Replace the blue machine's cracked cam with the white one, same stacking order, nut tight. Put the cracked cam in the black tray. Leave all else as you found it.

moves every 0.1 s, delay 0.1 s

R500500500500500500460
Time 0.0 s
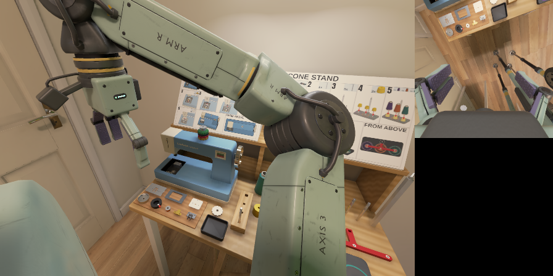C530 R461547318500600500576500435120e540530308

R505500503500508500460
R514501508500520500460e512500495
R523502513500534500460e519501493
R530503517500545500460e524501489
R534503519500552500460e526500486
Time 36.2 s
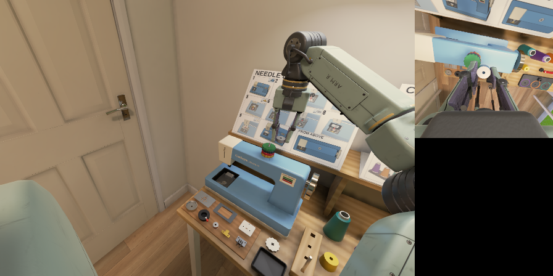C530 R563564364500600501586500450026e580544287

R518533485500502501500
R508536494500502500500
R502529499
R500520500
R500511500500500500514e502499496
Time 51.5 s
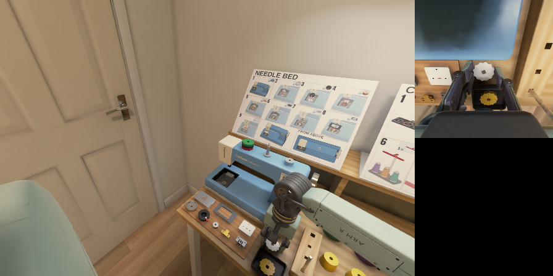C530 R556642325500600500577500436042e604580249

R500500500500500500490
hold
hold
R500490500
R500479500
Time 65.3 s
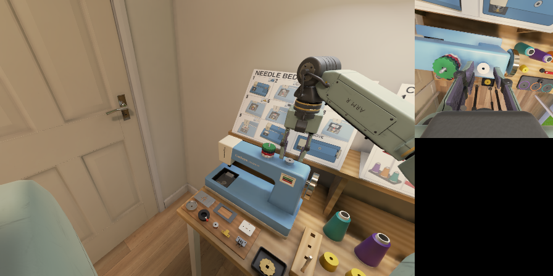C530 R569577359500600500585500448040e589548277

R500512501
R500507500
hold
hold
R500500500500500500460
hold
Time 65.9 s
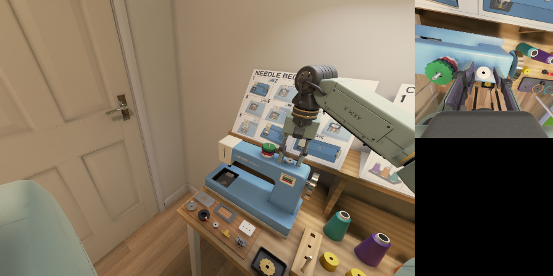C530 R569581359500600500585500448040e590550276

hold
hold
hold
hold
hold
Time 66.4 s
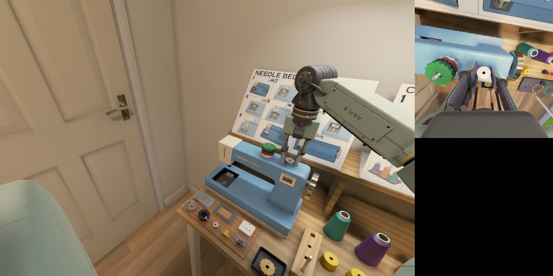C530 R569581359500600500585500448027e590550276

hold
hold
hold
R500489500
R499477501500499500500
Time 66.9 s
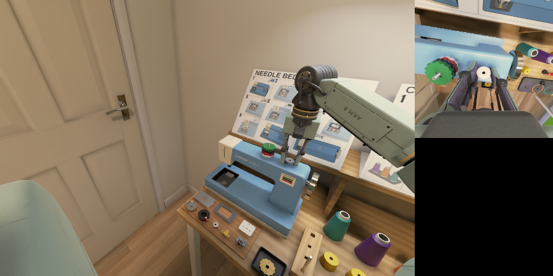C530 R569581359500600500585500448026e590550276

R496465503500495500500
R491460507500492500500
R478472518500492500500
R467490527500493500500
R469502526500495499500
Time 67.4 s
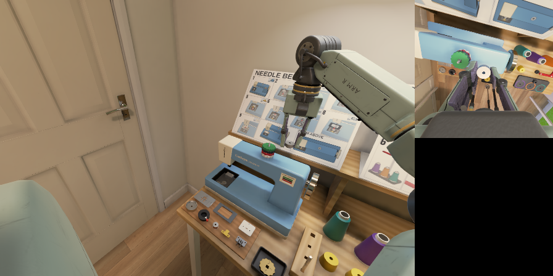C530 R565565363499600500590501456026e583543283

R479505518
R491504508
hold
hold
hold
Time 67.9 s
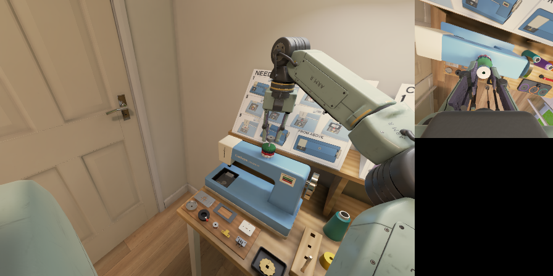C530 R555567371500600500591500460026e577543291

R499501500
R499503500
R499505500
R500507500
R500508500
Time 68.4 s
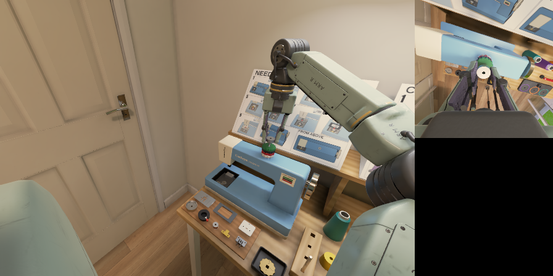C530 R555568371500600500591500460026e577544291

R500508500
hold
hold
R499501499500524501500
R499501499500548501500e498489494
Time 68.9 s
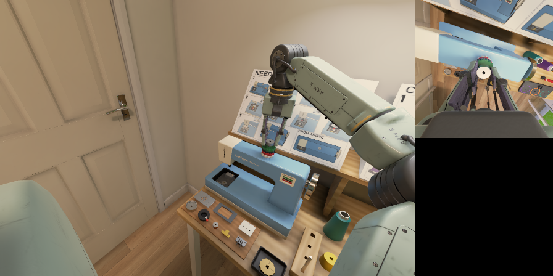C530 R555570371500600500591500460026e578545291

R499501499500558501500
R499501500500558500500
R499501500500559500500
R499501500500559500500
R499501500500559501500e499497498
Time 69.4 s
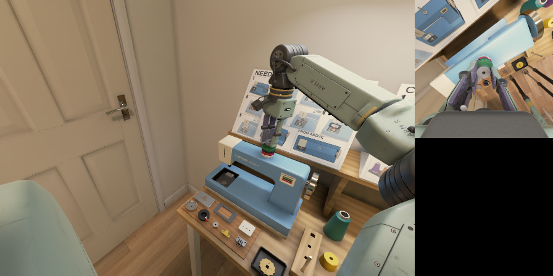C530 R555570371500600500517500401026e577539288

R499501500500559501500
R499501500500559500500e501502501
R499501500500559500500
R499501500500557500500e501502501
R499501500500558500500
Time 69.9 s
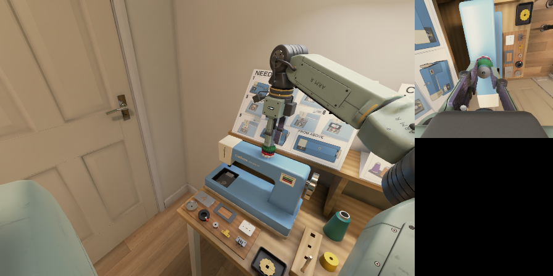C530 R555571371500600500420500440026e576537287

R500501500500558500500e500501500
R500501500500558500500e501503501
R500501500500557500500
R499501500500557500500e501502500
R500501500500558500500
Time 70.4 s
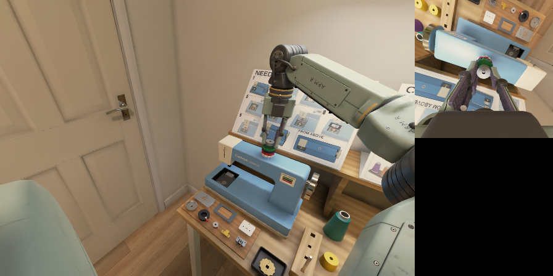C530 R555571371500600500409500542026e576537287

R500501500500558500500e502504501
R500501499500559500500
R500501500500558501500e502504501
R499501499500557500500
R499501500500558500500e498495497
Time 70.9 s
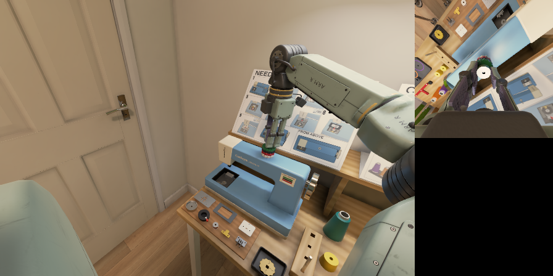C530 R555571371500600500495500600026e576538288

R500501499500557500500
R500501499500553500500
R500501499500534500500
R499501499500512500500
hold
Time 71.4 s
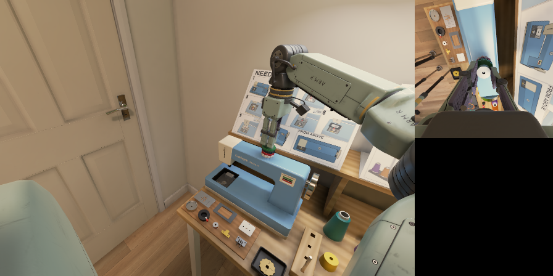C530 R555571371500600500577500563026e574534286

R499501499500500500500
hold
R499501499500500500510
hold
R500501500
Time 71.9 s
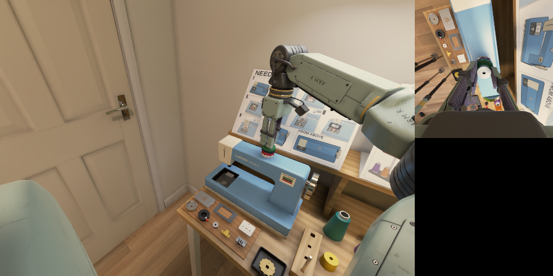C530 R555571371500600500579500561030e574533286

hold
R501500500500495500500
R500499500500476500500
R500499500500455500500
R500500500500444500500
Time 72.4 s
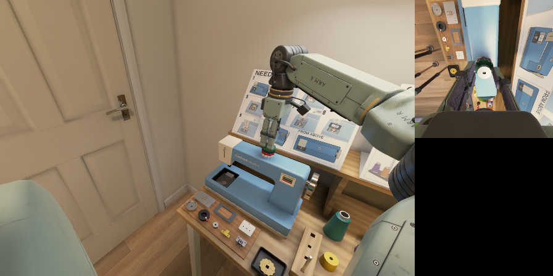C530 R555571371500600500562500578036e575534286

R500501500500441500500
R500500500500442500500
R500500500500442500500
R500500500500442500500
R500500500500442499500
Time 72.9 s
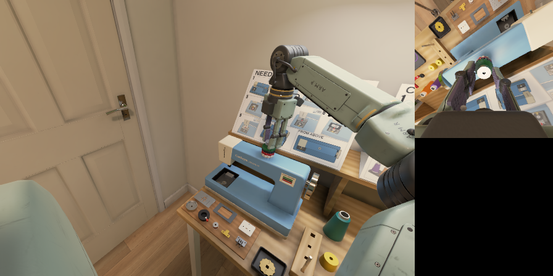C530 R555571370500600500460500591036e577541289

R499500500500442500500
R500500500500443500500
R500500500500443500500e502512507
R500500500500442500500
R500501501500442500500e500502501
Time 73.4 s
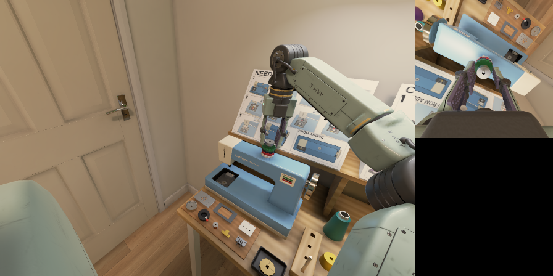C530 R555571370500600500400500508036e579546291

R500500500500441499500
R500499499500443499500
R500500500500442500500e500499500
R500501501500442500500e500497498
R500500500500442500500
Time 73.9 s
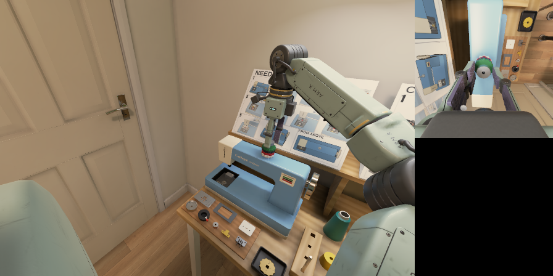C530 R555571371500600500448501415036e579548292

R500500500500442500500e500500501
R500500500499442500500e499496498
R500499499500443500500
R500499500500443500500e500502501
R500501500500441500500e499498499
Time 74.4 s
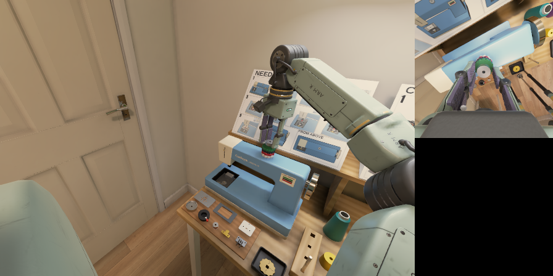C530 R555571370500600501550501413036e579548292

R500500500500446500464
R500499500500466500500
R500500500500488500500
hold
hold
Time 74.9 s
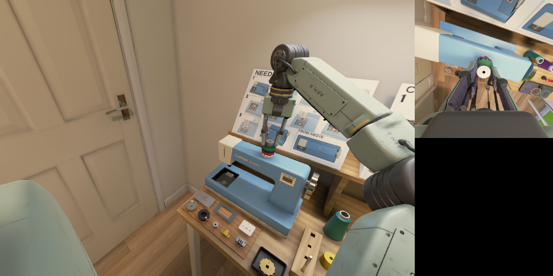C530 R555570370499600500592501460027e579548292

hold
R500501500500505500500
R500501500500524500500
R500501500500546500500
R500501500500556500500
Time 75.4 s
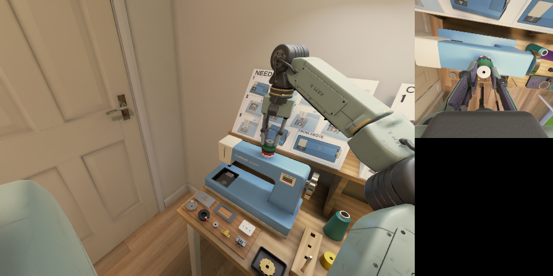C530 R555570370500600500579501439026e579547292

R500501500500557500500
R500501500500559500500
R500501500500559500500
R500501500500558500500
R500501500500558500500
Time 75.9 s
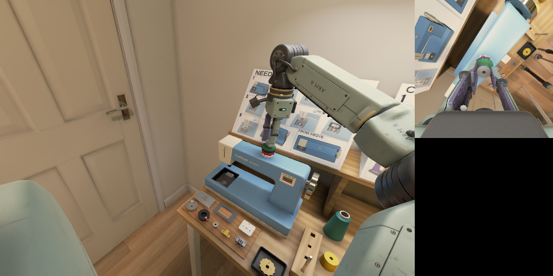C530 R555570371500600501483501401026e578542289

R500501500500558500500
R500501499500558500500e499495498
R500501499500559500500
R500501499500559500500e501501500
R500501499500558500500
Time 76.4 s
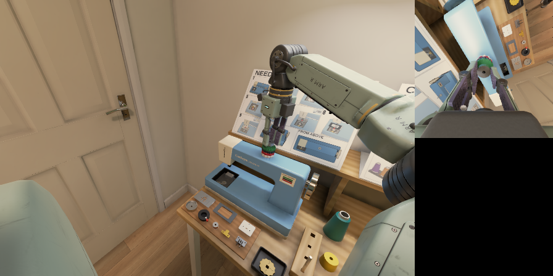C530 R555571371501600501405501470026e576537287

R500501499500557501500e500501501
R500501499500557500500e501502501
R499501499499557500500
R499501499500559501500e501501501
R499501499500557501500
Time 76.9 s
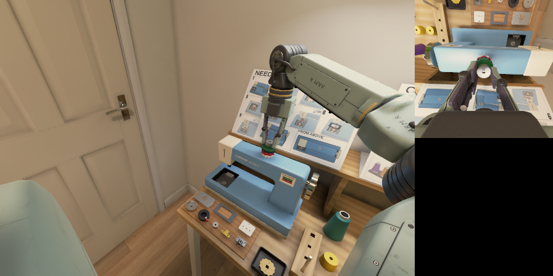C530 R555571371501600500428500569026e576537287

R499501499500558501500e501503501
R499501499500558500500
R499501499500557500500e501502501
R499501499500558500500e502503501
R499501500500558501500
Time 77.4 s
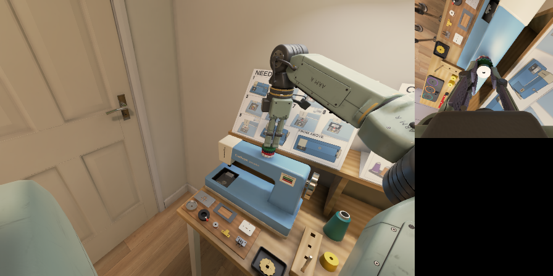C530 R555571371500600500527500596026e576537287

R499501500500554501500
R499501500500534500500
hold
hold
R499501500500500500500
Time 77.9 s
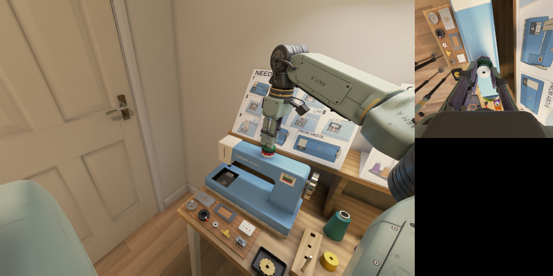C530 R555571371500600500579500562026e575535286

hold
hold
R499501500500499500510
hold
hold
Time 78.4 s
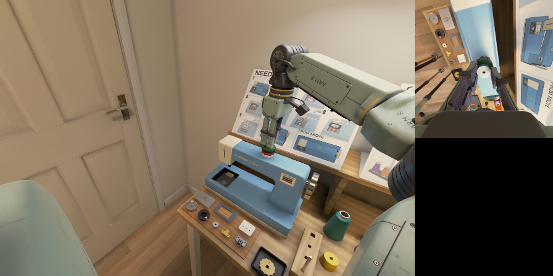C530 R555571370500600500579500561029e575535286

hold
R500500500500496500500
R500500500500476500500
R500500500500454500500
R500500500500443500500
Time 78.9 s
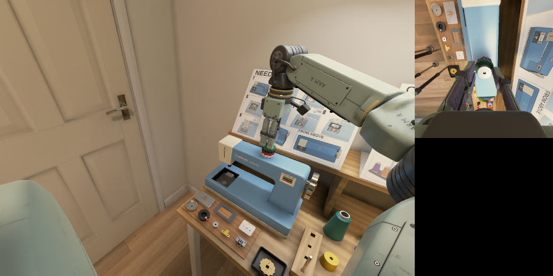C530 R555571370500600500561500579036e575536286

R500500501500443500500
R500500500500442500500
R500500500500442500500
R500500500500442500500
R500500500500441500500
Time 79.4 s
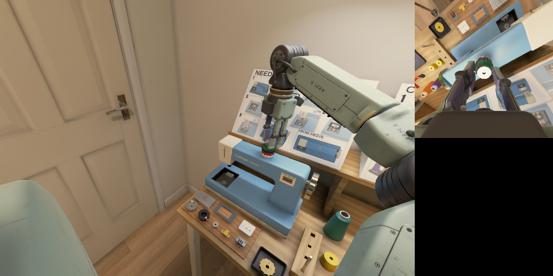C530 R555571370500600500459500591036e578542289

R500500500500443499500
R500501500500443499500
R500501500500443500500e503513506
R500500500500443500500e501505503
R500500500500443500500e499497501
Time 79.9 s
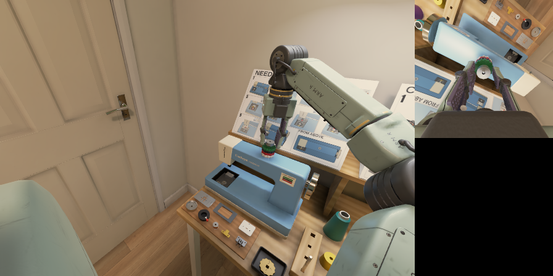C530 R555571371500600500400500507036e579548292

R500499500500442500500
R500500500500441500500e500501501
R500501500500442500500e499496500
R500500500500443500500
R500499500500442500500
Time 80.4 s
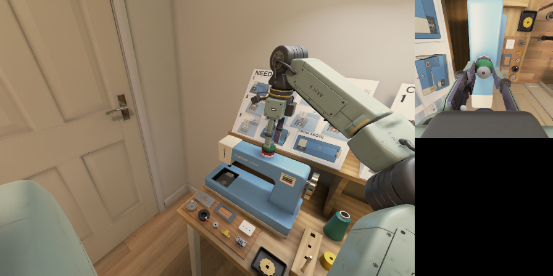C530 R555571371500600500447500415036e579547292

R500500500500442500500e499497500
R500501500500442500500
R500500499500443500500
R500500500500442500500e499497500
R500500501500442500500
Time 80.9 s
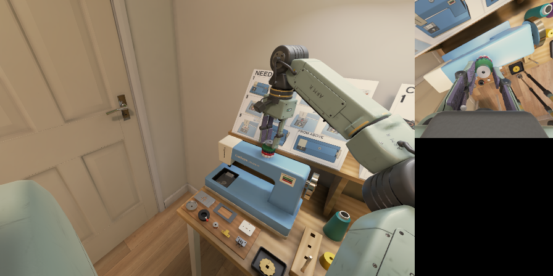C530 R555571370499600500550500414036e579548292

R500499500500447500464
R500501500500466500500
hold
R500500500500498500500
hold
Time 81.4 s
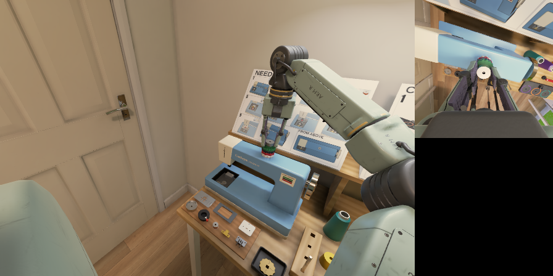C530 R555571370500600500591500460027e579549293

hold
hold
hold
R499499500500504500500
R499499500500524500500
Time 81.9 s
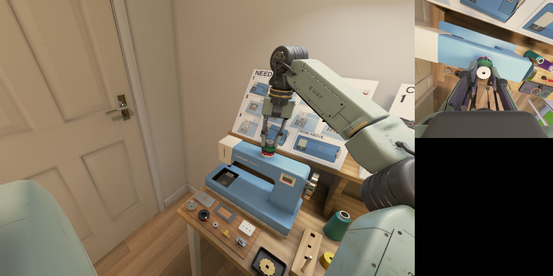C530 R555571371500600500591500459026e579549293

R499499500500546500500
R499499500500556500500
R500499500500558500500
R500499500500557500500
R500499500500557499500
